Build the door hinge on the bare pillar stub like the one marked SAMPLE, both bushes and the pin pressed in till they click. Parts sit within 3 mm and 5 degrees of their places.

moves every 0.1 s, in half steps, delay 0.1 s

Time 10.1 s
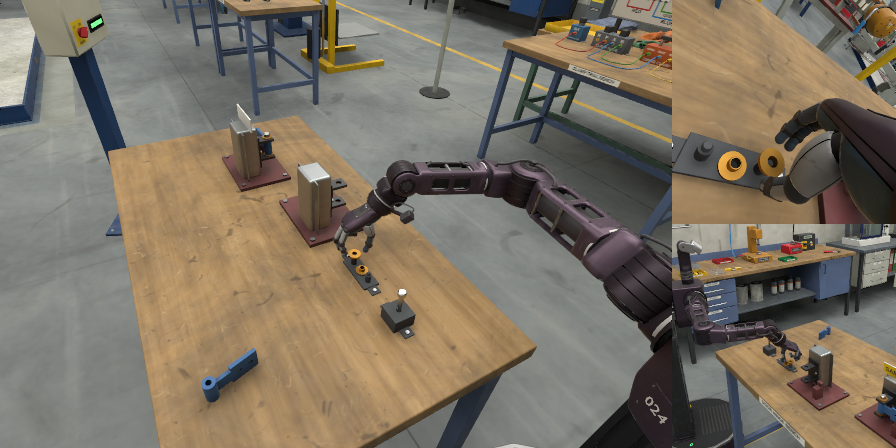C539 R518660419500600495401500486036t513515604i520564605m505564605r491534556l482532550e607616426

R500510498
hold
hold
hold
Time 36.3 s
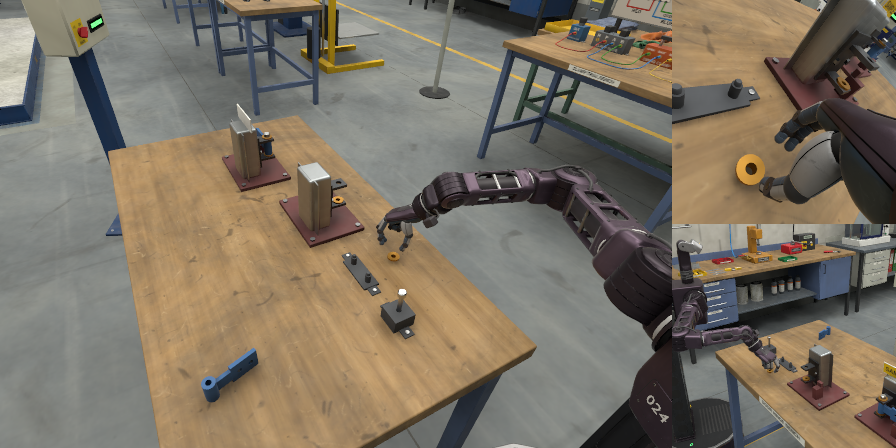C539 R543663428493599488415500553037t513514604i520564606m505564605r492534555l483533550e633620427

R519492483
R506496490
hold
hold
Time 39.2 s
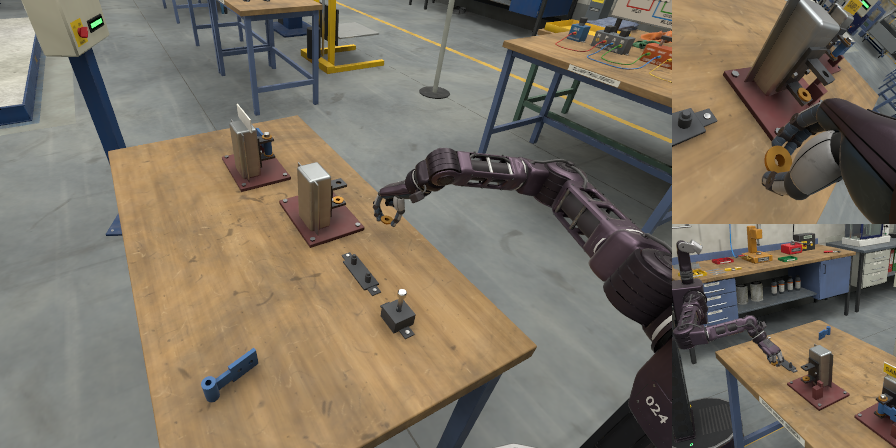C539 R537649439493599492425500566024t513520604i520556605m505558605r491534550l482534545e626618428

R454432579496524506500
R440454576496524506500
R426480572498524506500
R418496562498522506500
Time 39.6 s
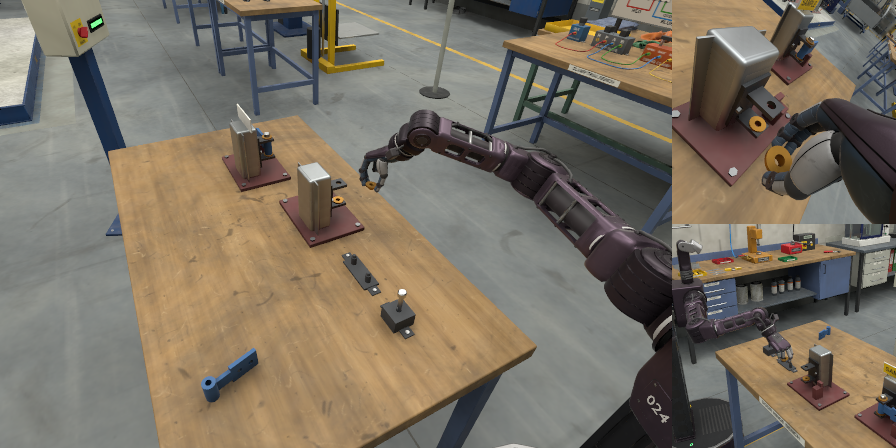C539 R526637456488599489437501578024t513520604i520556605m505557605r491534550l482534545e613612427

R425502542500516504500
R439504520502510502500
R454504505
R462502497
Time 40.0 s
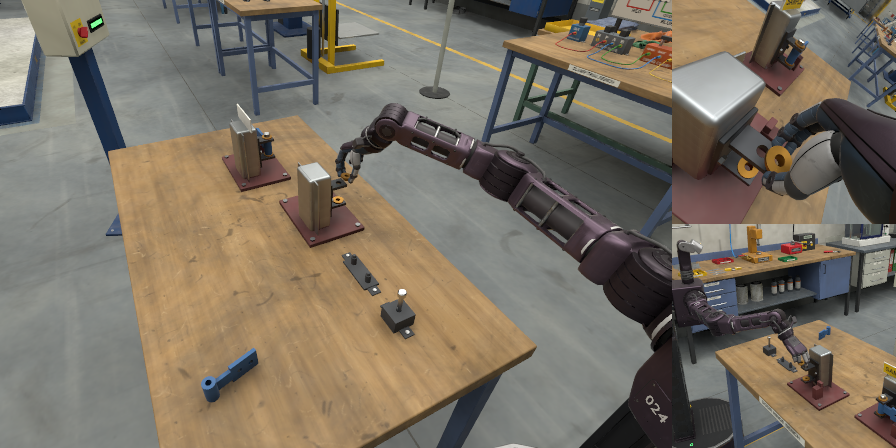C539 R512638464485598489445501584024t513520604i520556605m505557605r491534550l482534545e593609421

R478502495
R492500496
Rt501506499r500501499
hold
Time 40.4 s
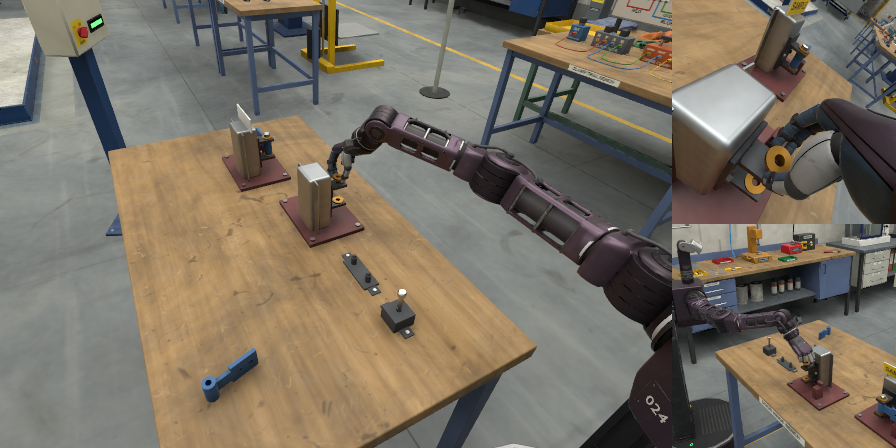C539 R508638464485598490446500584024t513520604i520556605m505557605r491534550l482534545e587608417

hold
hold
R502498498
R504496498
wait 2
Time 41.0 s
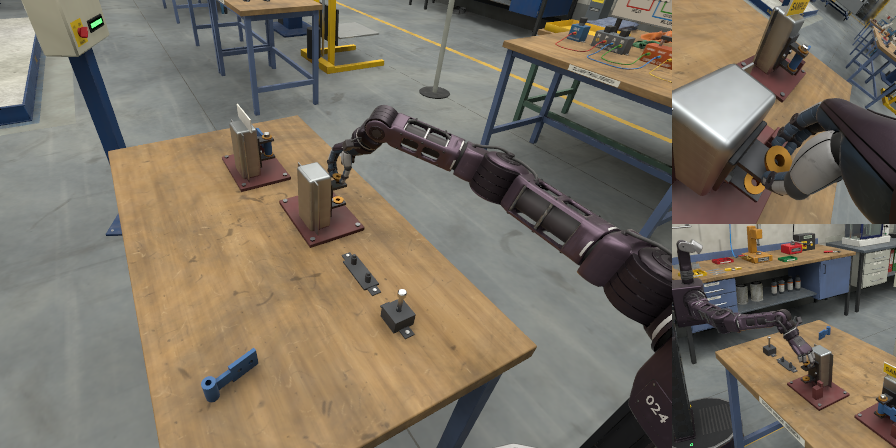C539 R508638464485598490446500584024t513520604i520556605m505557605r491535550l482534545e587608417

hold
R502504496
R504508496
R504508496
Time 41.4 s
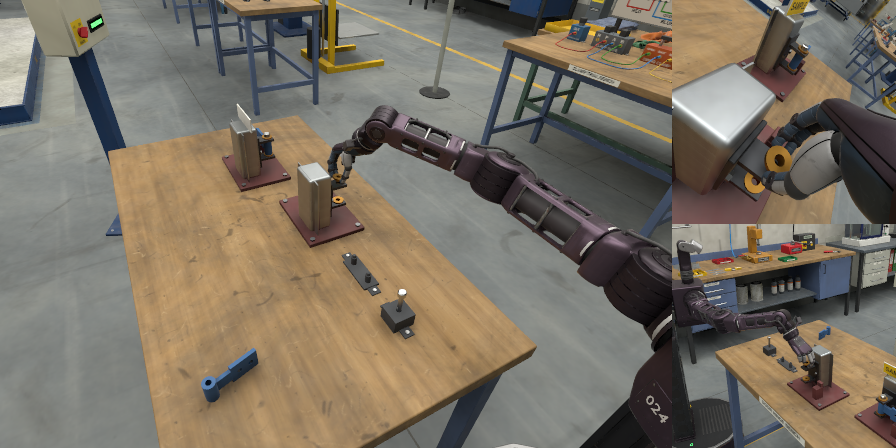C539 R508639464485598490446500584024t513520604i520556605m505557605r491535550l482534545e587608418

R504504498
R504502500
R506500500
R506502498
